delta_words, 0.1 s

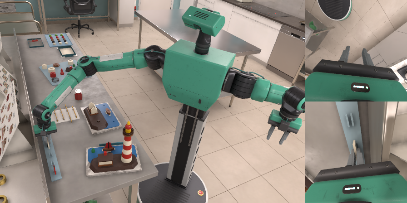R -495 1052 1050, 0 100 0, -89 0 -46, 5. L 583 674 784, -2 100 1, 88 2 -47, 40. Base. Camera 1085, 6 56 82, 100 -10 0

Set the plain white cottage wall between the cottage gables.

R up 25 tipaway 0 close 5 L right 0 B500500500
